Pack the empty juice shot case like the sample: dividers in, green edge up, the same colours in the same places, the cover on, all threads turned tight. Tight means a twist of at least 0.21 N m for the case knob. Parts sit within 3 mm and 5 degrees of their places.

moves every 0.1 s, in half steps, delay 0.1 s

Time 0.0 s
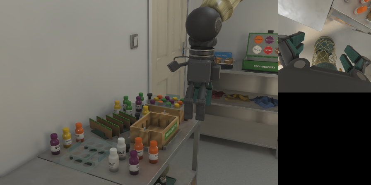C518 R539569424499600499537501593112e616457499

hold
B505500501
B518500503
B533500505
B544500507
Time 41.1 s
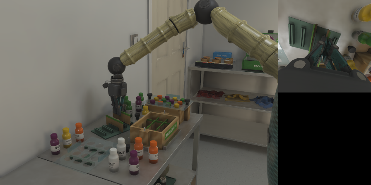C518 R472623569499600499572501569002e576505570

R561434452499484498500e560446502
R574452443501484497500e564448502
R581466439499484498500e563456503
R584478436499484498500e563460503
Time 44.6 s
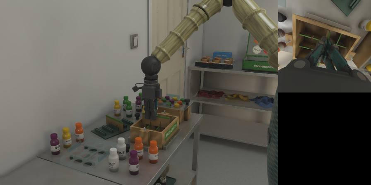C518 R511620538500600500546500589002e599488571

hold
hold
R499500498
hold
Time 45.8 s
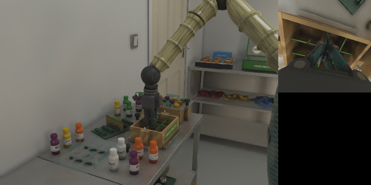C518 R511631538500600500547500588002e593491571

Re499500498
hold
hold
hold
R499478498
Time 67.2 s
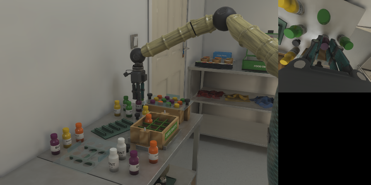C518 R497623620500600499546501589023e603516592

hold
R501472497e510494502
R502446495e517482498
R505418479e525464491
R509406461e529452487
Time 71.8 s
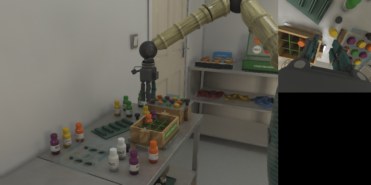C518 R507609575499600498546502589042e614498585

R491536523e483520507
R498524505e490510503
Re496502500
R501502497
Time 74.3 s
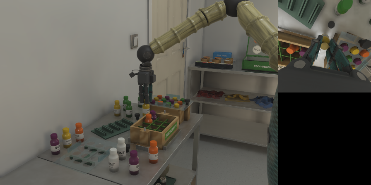C518 R507611579499600499546501589023e613499586

R531420448
R541438431500500500500
R547456421
R553476416e538472487
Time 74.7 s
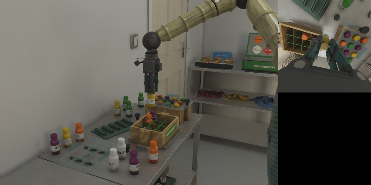C518 R514596567499600500546501589023e622490582

R552492418e529480491
R540518438
R523538463
R509540482
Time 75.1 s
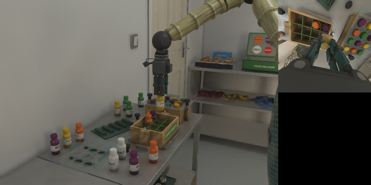C518 R524598551499600500546501589023e628485580

R502524495
R501508497
hold
hold
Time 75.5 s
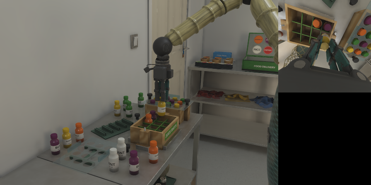C518 R525601551499600499546501589023e626486580

R500500500
hold
hold
hold
R499520498e492512506
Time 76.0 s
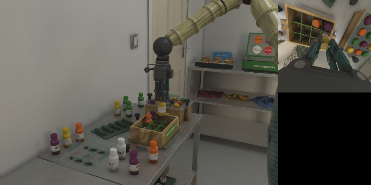C518 R525601551499600499546501589023e626486580

R500544500
R500566500498500501500
R499570498
R501560497e471520509
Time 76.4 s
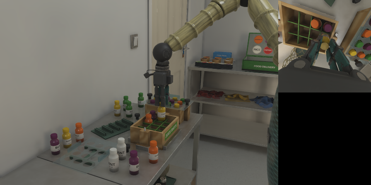C518 R524609551499600499546501589023e622489581

R500542500e479518507
R500524500e487510505
R500512500500500500510
hold
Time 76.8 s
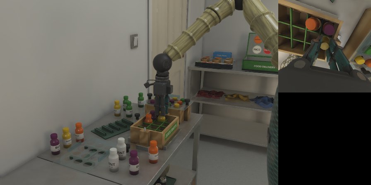C518 R524620551499600498546502589023e617492582

hold
hold
hold
hold
R501478497
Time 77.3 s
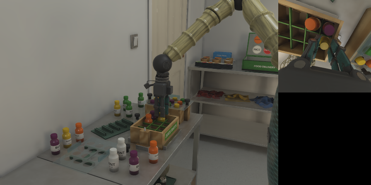C518 R524620551499600499546502589033e617492582

R499454494500500500503
R495440469e514476484
R489442440e495470473
R483466416e469466462
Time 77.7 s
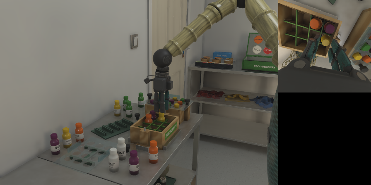C518 R524611547499600498546502589036e619487579

R480486402502500499503e446468454
R479500396e436472450
R479500396e435474448
R482500397e438476447
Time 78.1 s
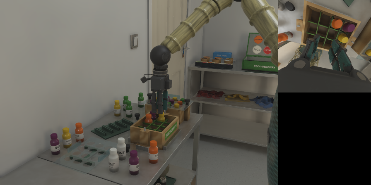C518 R519608526500600500546500589039e606480567

R482502397498500501503e439478444
R481502395e437480440
R479500396e439484439
R479502396e439486435
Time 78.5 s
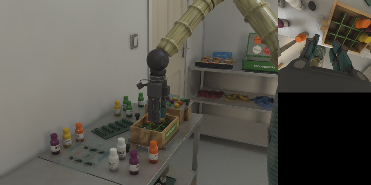C518 R515608503499600500546500589042e592475554

R482510401e439492435
R485524424e444500448
R489536449e451508463
R497534477e466512479
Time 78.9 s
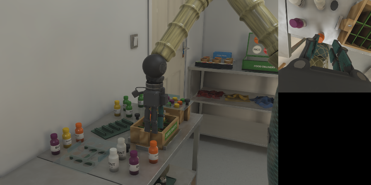C518 R512611485499600500546500589042e580474541

R499522494e484510495
R500510500
R500504500500500500500
hold
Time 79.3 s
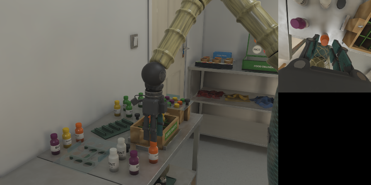C518 R511615483499600499546501589042e578475540

hold
hold
hold
hold
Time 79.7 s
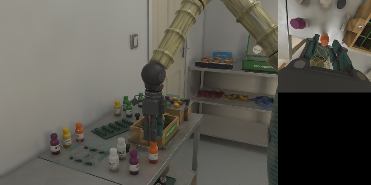C518 R511615483499600499546501589042e577475540

R500516500
R502532499
R500536500
R500526500
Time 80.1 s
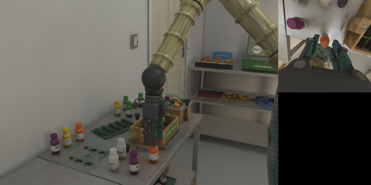C518 R511621483500600499546501589042e574477539

R502514499
R502504499
hold
R500500500500500500477
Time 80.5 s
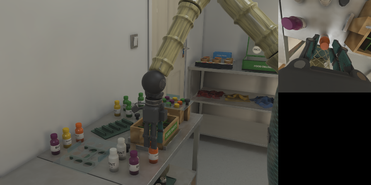C518 R512623483499600499546501589042e573477538

R500500500
hold
hold
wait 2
R500476500e516496514
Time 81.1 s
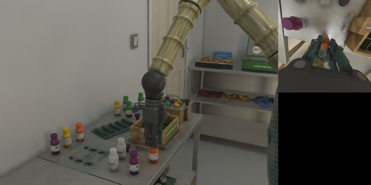C518 R512623483499600499546501589023e573478538

R502452504e534488523
R508430520e556480534
R516420539e576478546
R523426560e587484558
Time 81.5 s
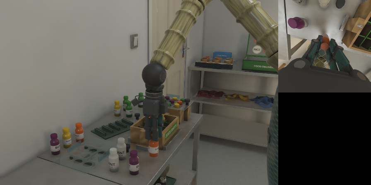C518 R512614485499600499546501589023e580475542

R527440578e588492564
R533456589e586500565
R536468594e587506563
R536478594e583514560
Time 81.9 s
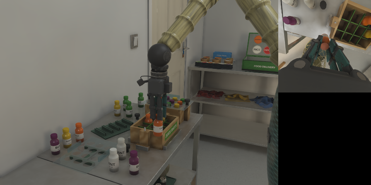C518 R518600501499600499546502589023e599473556

R535482597e583518558
R536488599e581522555
R537492600e582526552
R537496600e580528549
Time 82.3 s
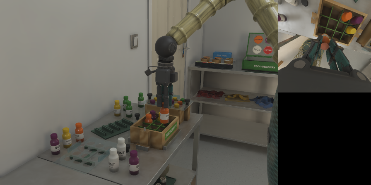C518 R527596524499600498546502589023e623479573

R535500597e573530545
R528512580
R522524559
R511524530
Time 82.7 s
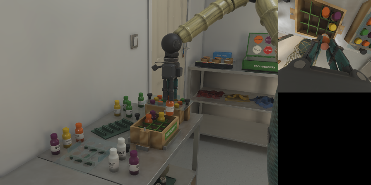C518 R534598543499600498546502589023e635485581

R503520510
R500510500500500500500
hold
hold
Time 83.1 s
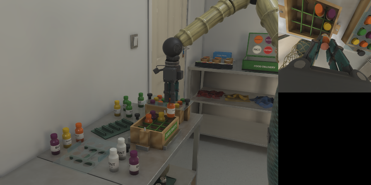C518 R535601545499600499546501589023e635486581

hold
hold
R498520496502500499500e486506503
R498544496
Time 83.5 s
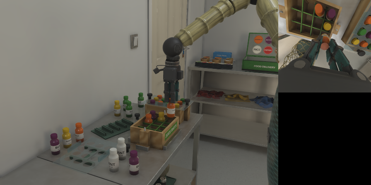C518 R535601546499600499546501589023e633486582

R497566499
R498572501e461516507
R502560499e468518508
R502542499e478514505
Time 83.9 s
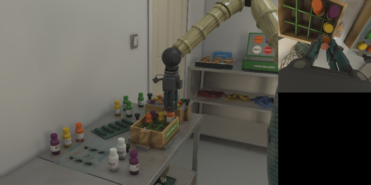C518 R535616545500600499546500589023e625490583

R499524498e488508502
R499512498501500502510e492504502
hold
R502500499500500500500
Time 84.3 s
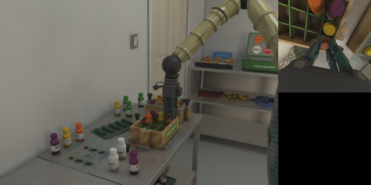C518 R534621545499600500546501589032e623491583

hold
hold
hold
R499474498
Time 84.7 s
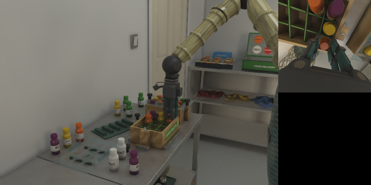C518 R535621545499600500546501589033e623491583

R496448502500500500503
R481428519e532490497
R460428539e520500503
R438454562e492510506
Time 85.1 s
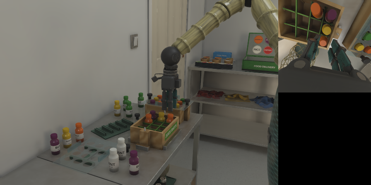C518 R531607550499600500546501589036e629489583

R425484578500500500503e465518507
R421500582e453526509
R418500581e447528507
R420500580e446528504
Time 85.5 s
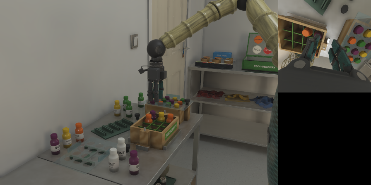C518 R514605567500600499546501589039e620494584

R420502580500500500504e443530503
R418502581e440530502
R419502583e439532500
R420506580e436536498
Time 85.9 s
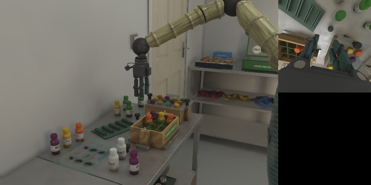C518 R497605585500600498546501589043e607501585

R425514576e435540496
R442534557e444540498
R461550538e457538500
R482546518e474526502
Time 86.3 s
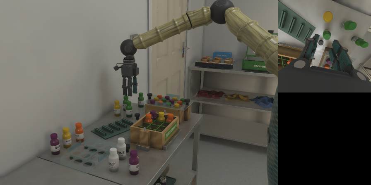C518 R484611598500600498546501589043e595509584

R494530505e490514503
R499512498
hold
hold
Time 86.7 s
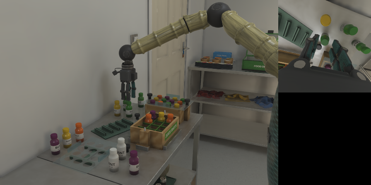C518 R483615599500600499546501589043e593511585

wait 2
R500516500
R500532500
R500536500
R500528500
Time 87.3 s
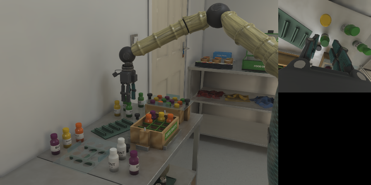C518 R484619599500600499546501589043e592513585

hold
R501502497
hold
R501500497500500500476
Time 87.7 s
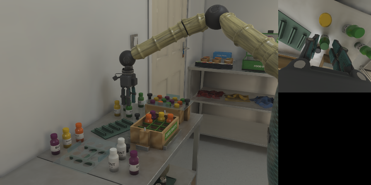C518 R484623599500600499546501589043e591514585

hold
hold
hold
hold
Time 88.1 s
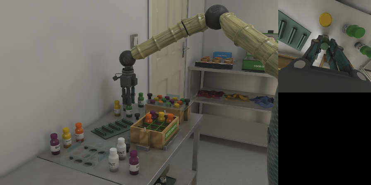C518 R484623599500600499546501589023e591514585

hold
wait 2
R500474500
R503448496e518482500
R512422480
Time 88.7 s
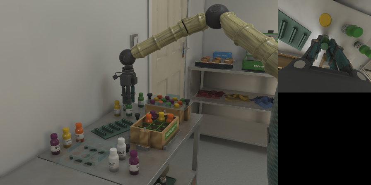C518 R484618599500600499546501589023e593512585

R522410461
R535416441
R545432427500500500500e553450493
R552450418e554456494
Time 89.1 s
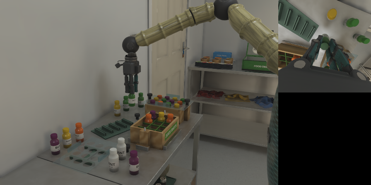C518 R491601587499600500546501589023e603500583

R556462412e550458492
R557474407e544460488
R558480404e541464488
R558486404e536466486
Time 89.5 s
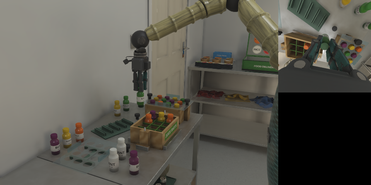C518 R503595568499600500546501589023e614491581

R558492404e533468485
R558498404e527470483
R555504408e521474484
R547520426e508484489
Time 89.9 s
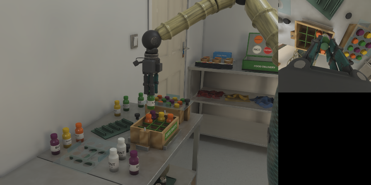C518 R515594548499600500546501589023e620485577

R533538447e495494494
R516538474e488504499
R504526491
R501510497
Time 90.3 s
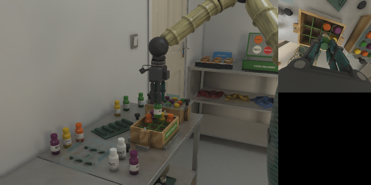C518 R519600541499600499546501589023e619484576

hold
hold
R500500500
hold
hold
